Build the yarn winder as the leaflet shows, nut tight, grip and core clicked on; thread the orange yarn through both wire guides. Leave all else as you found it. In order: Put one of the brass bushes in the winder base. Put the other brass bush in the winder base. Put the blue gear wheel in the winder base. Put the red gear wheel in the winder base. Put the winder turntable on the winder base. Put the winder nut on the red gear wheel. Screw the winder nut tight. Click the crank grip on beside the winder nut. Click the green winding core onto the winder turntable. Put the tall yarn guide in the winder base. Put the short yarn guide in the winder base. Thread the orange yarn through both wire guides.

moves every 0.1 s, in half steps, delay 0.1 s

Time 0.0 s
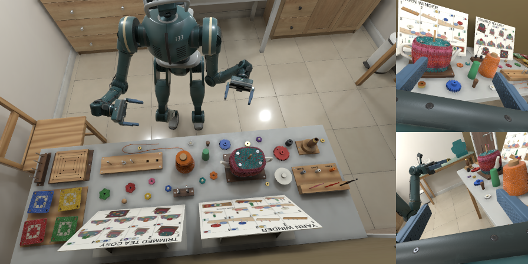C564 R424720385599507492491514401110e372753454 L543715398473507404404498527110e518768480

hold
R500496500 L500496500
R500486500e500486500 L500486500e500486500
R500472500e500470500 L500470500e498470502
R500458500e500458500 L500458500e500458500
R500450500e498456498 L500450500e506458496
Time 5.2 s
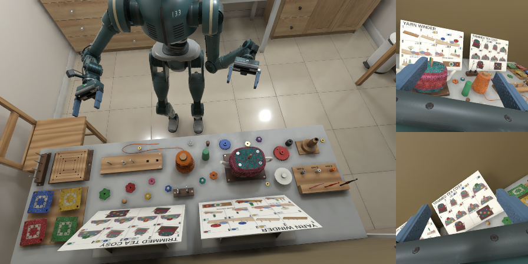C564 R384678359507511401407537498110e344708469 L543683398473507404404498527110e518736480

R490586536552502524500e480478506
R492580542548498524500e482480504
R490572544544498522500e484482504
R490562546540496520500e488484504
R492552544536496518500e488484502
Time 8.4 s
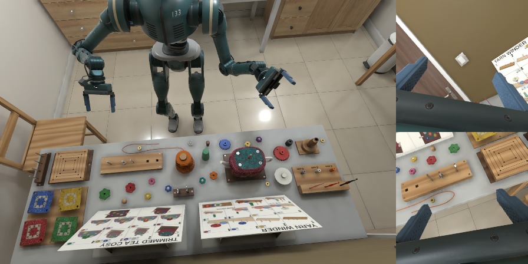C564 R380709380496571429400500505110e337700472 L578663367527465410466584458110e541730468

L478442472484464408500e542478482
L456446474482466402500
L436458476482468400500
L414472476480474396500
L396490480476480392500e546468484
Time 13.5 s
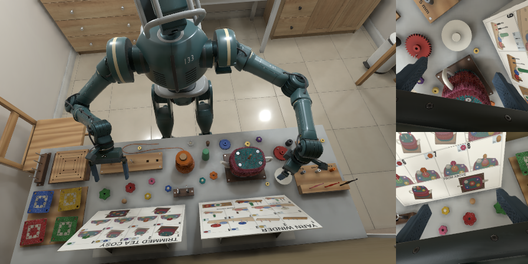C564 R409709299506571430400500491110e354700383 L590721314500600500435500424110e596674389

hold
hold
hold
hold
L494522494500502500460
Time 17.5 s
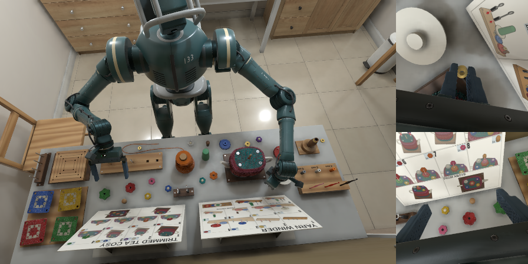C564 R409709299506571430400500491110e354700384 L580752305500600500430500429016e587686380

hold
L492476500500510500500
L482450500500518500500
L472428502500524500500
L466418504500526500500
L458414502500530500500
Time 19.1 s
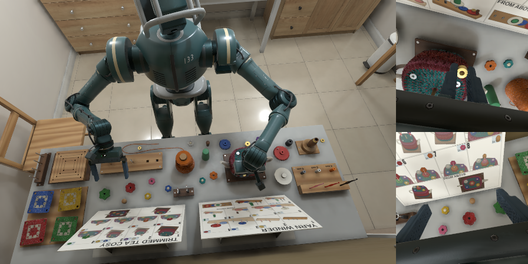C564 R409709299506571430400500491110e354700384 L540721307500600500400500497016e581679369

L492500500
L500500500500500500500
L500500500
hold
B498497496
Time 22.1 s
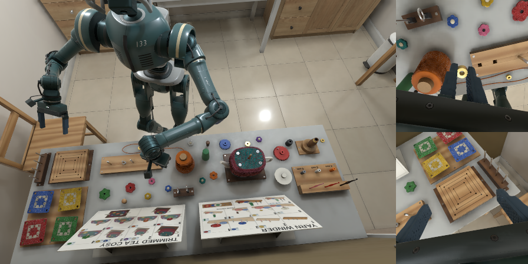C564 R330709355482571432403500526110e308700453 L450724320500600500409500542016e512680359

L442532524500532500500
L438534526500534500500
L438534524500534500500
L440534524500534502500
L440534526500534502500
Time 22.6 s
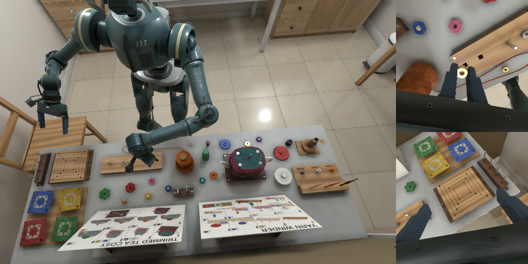C564 R330709355482571432403500526110e308700453 L434733326500600500427500568016e501685357

L440534526498532500500
L440532524498532500500
L444530522500532500500
L454526520500528500500
L464520516500520502500
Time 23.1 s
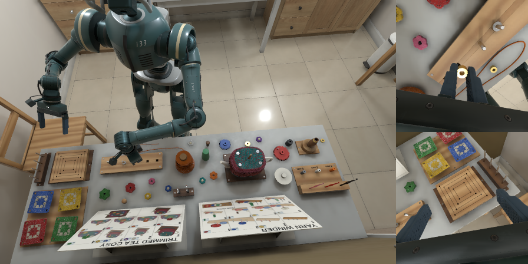C564 R330709355482571432403500526110e308700453 L418742333500600500451500587016e489688357

L480510508500510502500
hold
L500500500
hold
L500500500
L496500500
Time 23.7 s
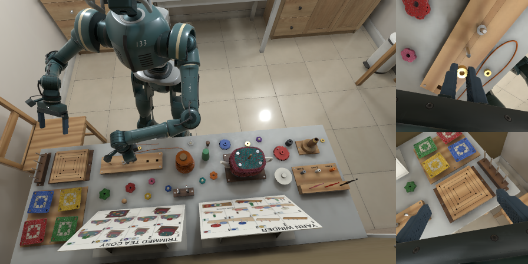C564 R330709355482571432403500526110e308700453 L415744334499600500457500590016e487688357

L490502500500500498500
L488502498
L488502498
L490502498
L490502498
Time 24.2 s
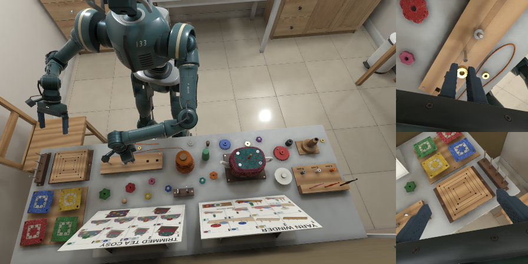C564 R330709355482571432403500526110e308700453 L412744334500600500457500590016e484688357

L490504498
L490506498
L492508500
L494508500
L496508500
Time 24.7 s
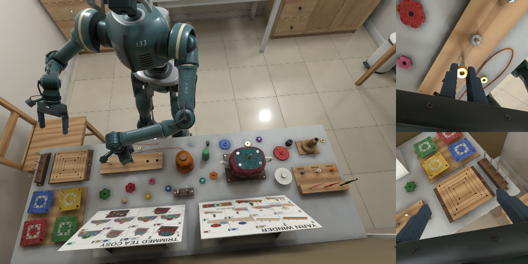C564 R330709355482571432403500526110e308700453 L409746334500600500457500590016e481689357

L498510500
L500512500
L500512500
L500514500
L500514500
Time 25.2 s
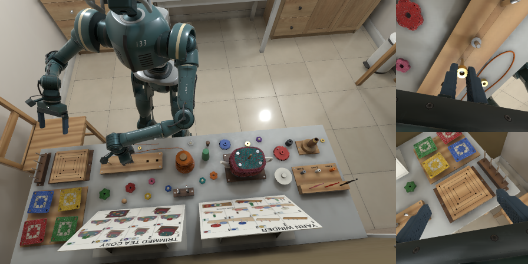C564 R330709355482571432403500526110e308700453 L409749334500600500457500590016e480690358

L500512500
L500510500
L500510500
L502510500
L502512500
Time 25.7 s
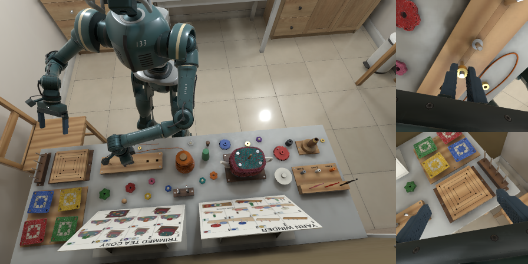C564 R330709355482571432403500526110e308700453 L409752334500600500457500590016e480691358

L502512500
L500512500
L500512500
L500512500
L502510500
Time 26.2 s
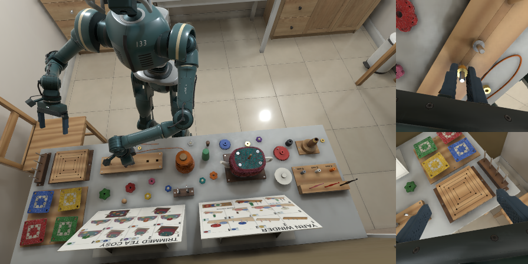C564 R330709355482571432403500526110e308700453 L409755334500600500457500590016e480692359

L502510500
L502512500
L502514500
L502512500
L502512500
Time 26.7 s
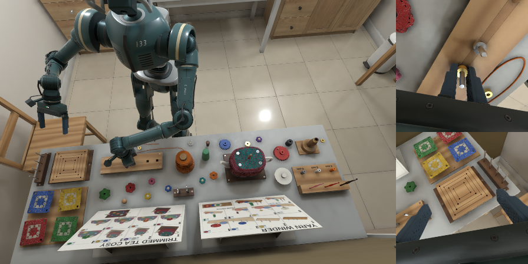C564 R330709355482571432403500526110e308700453 L409758334500600500457500590016e479694359

L502512500
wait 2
L500504500
R504502500500500500460 L500502500500500500514
R522512500500496500460 L500500500
R546524502500492500460 L500496500
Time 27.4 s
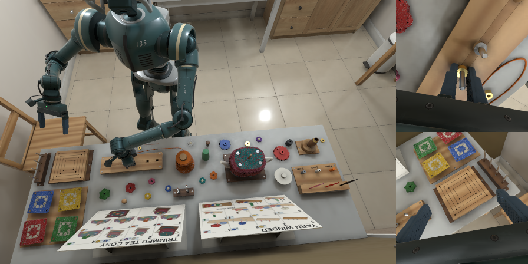C564 R331709355482571432403500525102e308700453 L409759334500600500457500590021e479694359

R570534504502488500460 L504478500
R584540504502484500460 L508456498498500500510
R592544504500482500460e536542484 L520446494494492504500
R594546506502482500460 L534448490488484510500
R596548508502482500500 L552448486484478514500
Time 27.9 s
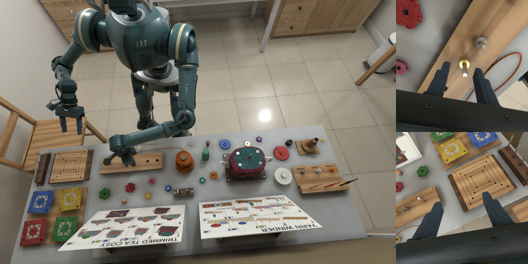C564 R352719356491571431401500512057e316710449 L412750333498600496454502589040e487690358

R594546506500484500500 L564450484482474516500
R596548506502484500500 L568452482480474516500
R594546506502482500500e548538486 L566456482480474516500
R594546506502482500500e548538490 L566456482482474516500
R594548506502482500500e548532488 L566456482482474516500
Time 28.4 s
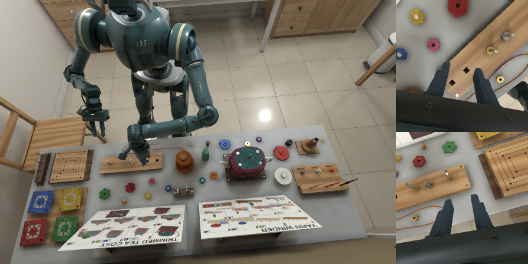C564 R378732358502572431400499496031e328720445 L429736329486596477433508574040e512687362

R594548506502482500500e548530488 L566456482480474516500
R594548508502482498500 L568456482480474516500
R592546508500482498500 L570456482482476516500
R588542506500484500500 L568456482482476514500
R574536506502486500500 L568456482480474514500
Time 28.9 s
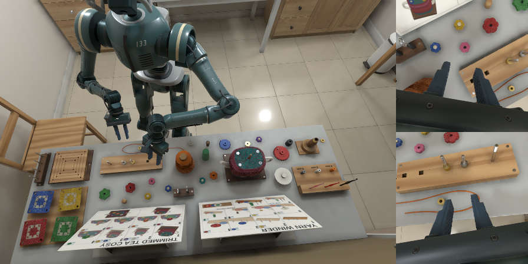C564 R404744360514573433402500480031e341727441 L448724324480587456416508554040e532682372

R556528504502490500500 L568456484480474516500
R530516504500494500500 L568456484480474516500
R510504502 L566456484482476514500
L556462486484480512500
L544470490488484510500
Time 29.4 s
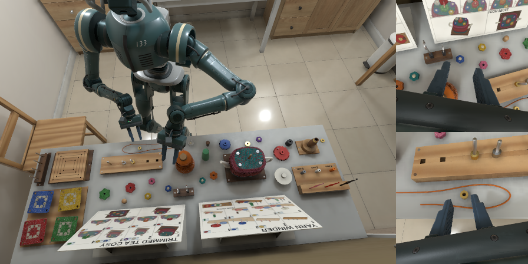C564 R414749361518573434404500473031e345728440 L466712319481575436405503531040e547674385

L526484494494490506500
hold
hold
hold
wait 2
R504514480
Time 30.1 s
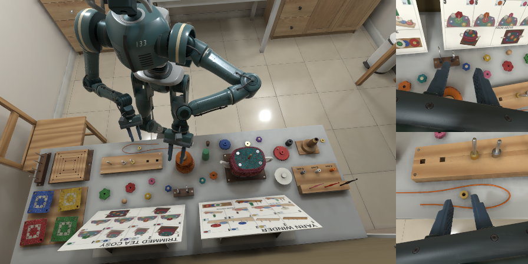C564 R414749361518573434404500473031e345728440 L471709318482571432403500525040e549673388

R508528462e518504486
R508534462
R506536472
R504536482
R502534492
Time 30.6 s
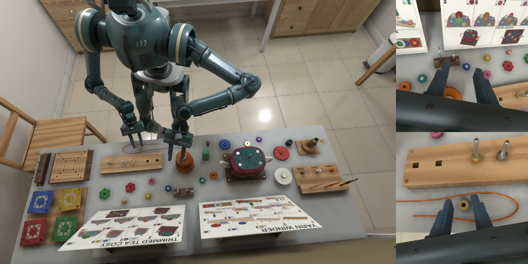C564 R416757353518573434404500473031e349729437 L471709318482571432403500525040e549673388

R500520498
R500506500
hold
R500500500500502500469
hold
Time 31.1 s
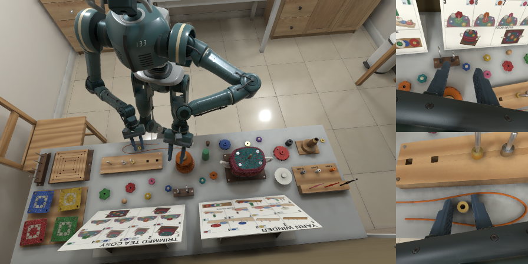C564 R416761352518573434404500474030e349729437 L471709318482571432403500526040e549673388

hold
hold
R500496500
R500476500
R500454500
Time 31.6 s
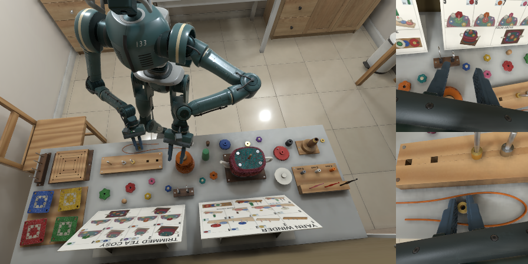C564 R416760352517573434403500474016e349729437 L471709318482571432403500526040e549673388

R500444500
R500446500
R500468500
hold
R502498500
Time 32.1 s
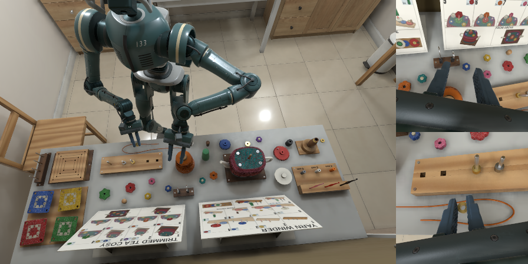C564 R416748352517573434403500474016e348728433 L471709318482571432403500525040e549673388

hold
R496500498e502502504
R476496486500506500500e496500502
R452488472500514498500e490494496
R428482460500522498500e482490492
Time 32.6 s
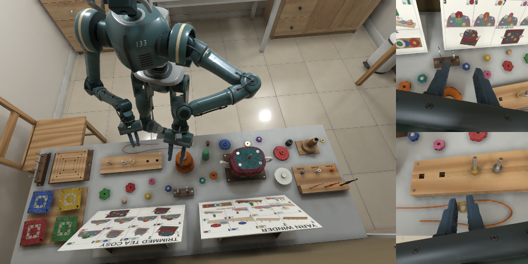C564 R413748350515573434403500477016e348727433 L471709318482571432403500526040e549673388

R410478452500528500500e480488488
R406476448500528500500e480486484
R408476448500528500500e482484482
R422482458500524500500e486486484
R440486468500518500500e490490486 L500500500
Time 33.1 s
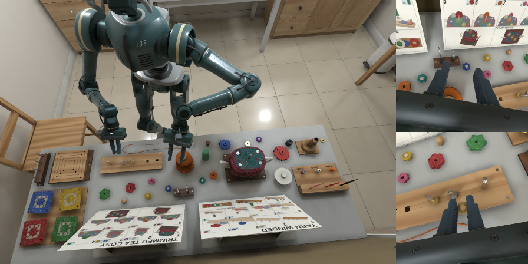C564 R389742337499573432400501502016e343724429 L471709318482571432403500526040e549673388

R468492482500510500500
R490496494
hold
hold
hold
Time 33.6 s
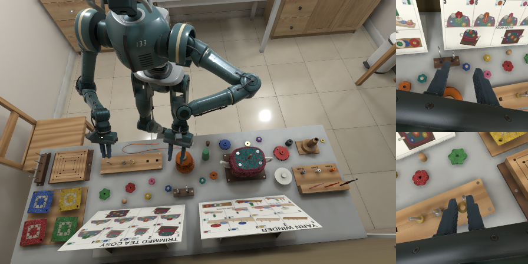C564 R383740334495573432400501508016e342723428 L471709318482571432403500525040e549673388

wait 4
R500502498
R500502492
R498500488
R498500488
R498500490
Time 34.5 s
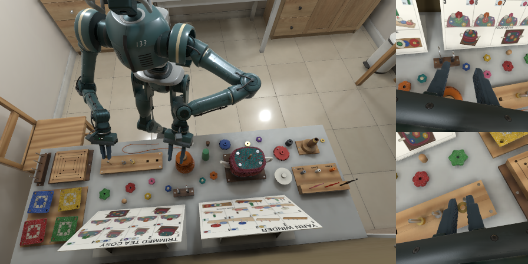C564 R383741332495574432400501508016e342723427 L471709318482571432403500526040e549673388

R498500490
R496500488
R496504490
R498506492
R500508492498500502500
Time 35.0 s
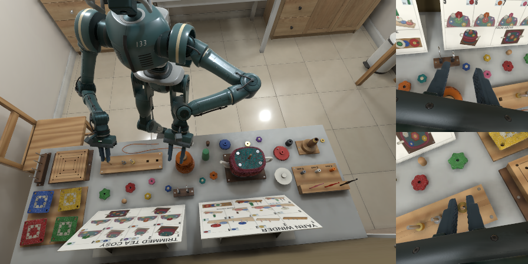C564 R382741329495573432400501508016e343722425 L471709318482571432403500526040e548673388

R498508492
R498508494
R500510496
R500512500
R500512502500500496500
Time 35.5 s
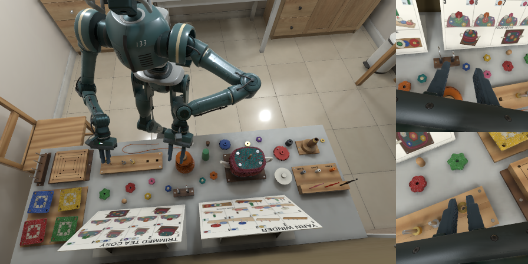C564 R382744328495573432400500508016e343722425 L471709318482571432403500526040e548673388

R498514500500500494500
R498518500502500494500
R498510500500500496500
R500508500500500496500
R502506500
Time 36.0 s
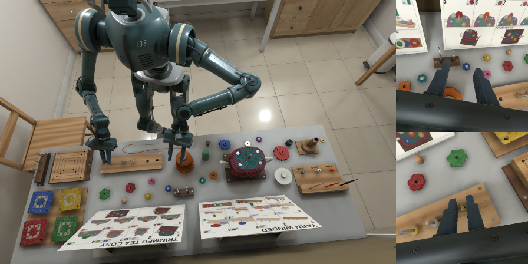C564 R382747328498573432400505508016e342723427 L471709318482571432403500525040e549673388

R502504500502500502500
R502502500506500504500
R502502500508500506500
R500502500504500508500
R500502500498500510500
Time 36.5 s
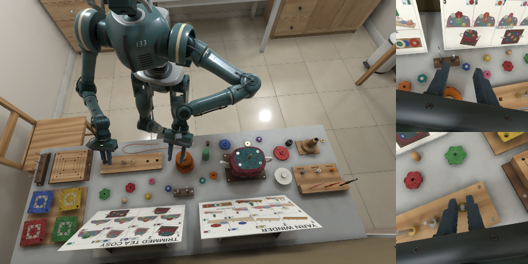C564 R382748328494576435400500508016e344722425 L471709318482571432403500525040e549673388

R500500500494500508500
R500500500492500504500
R500500500490500498500
R502502500492500494500
R502502498498500492500
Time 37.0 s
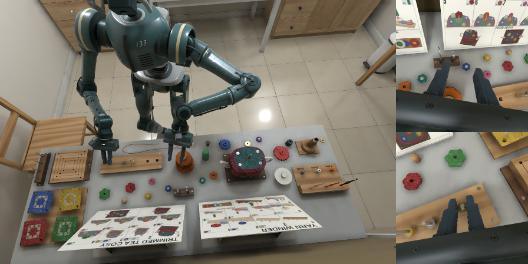C564 R382748328493571430400499509016e343723427 L471709318482571432403500526040e548673387

R502504500504500494500
R502508500506500498500
R502512500
R502512500502498502500
R502512500
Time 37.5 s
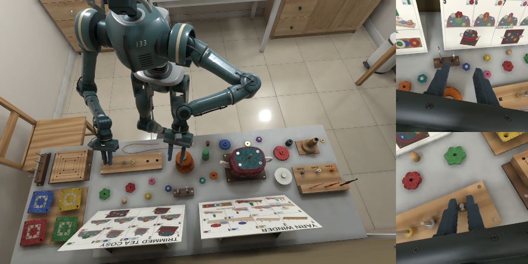C564 R382750328494573432400500508016e343723427 L471709318482571432403500526040e548673388

R502512500
R502512500e508506506
R502512500
R502512500
R502512500
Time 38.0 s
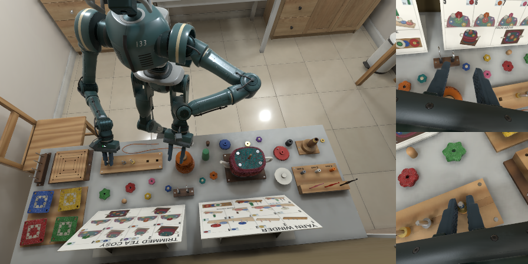C564 R382753328494573432400500508016e344724427 L471709318482571432403500525040e549673388

R502512500500500498500
R502512500
R502512500
R502512500
R502508500
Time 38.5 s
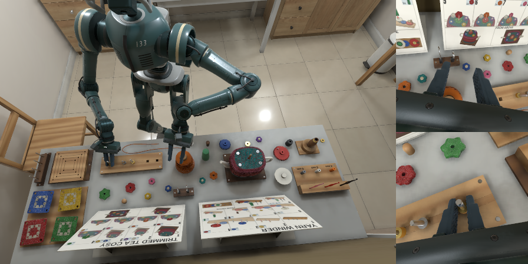C564 R382756328495573432400500508016e345724428 L471709318482571432403500526040e548673388

hold
hold
R502504500
R502502500500500500514
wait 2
R500500500
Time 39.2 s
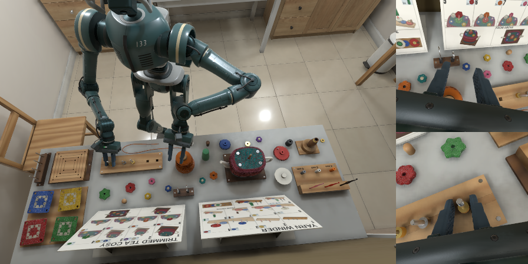C564 R382756328495573432400500508030e345724428 L471709318482571432403500525040e549673388

R500496500
R502482508
R504466516500500500505
R516460524500496500500
R530460532500492500500
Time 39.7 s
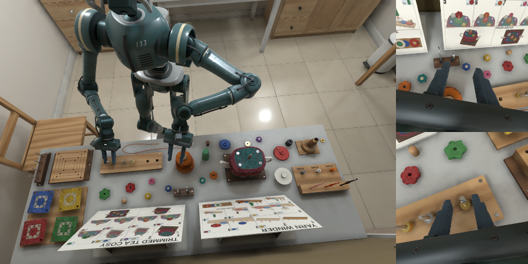C564 R384750331496573431400501507035e343724429 L471709318482571432403500526040e549673388

R546462542498490502500
R558464548498488502500e512510512
R564468550498486500500e516512510
R564472548498486500500e516510506
R552478538500488500500e514506504
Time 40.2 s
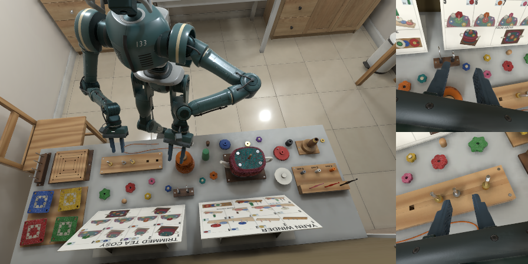C564 R399740344503571430400500495035e346726431 L471709318482571432403500525040e549673388

R540484528500490500500
R522492516
hold
R500500500
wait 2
B499503502
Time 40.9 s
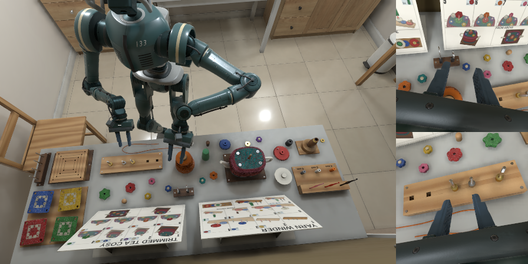C564 R404738348506571430400500491035e347727432 L471709318482571432403500525040e549672388

B497507505
B494511508
B492515512
B490520515
B488524518
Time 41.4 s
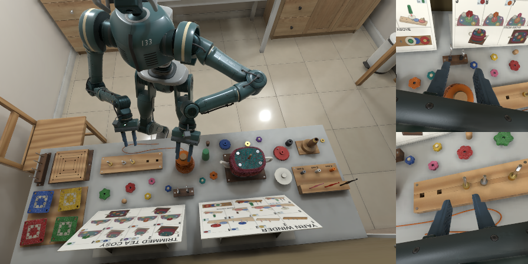C564 R415738349509571430401500487035e356727430 L483709321485571432402500522040e558673393

B485527520
B484530523
B483532525
B481534526
B480535527
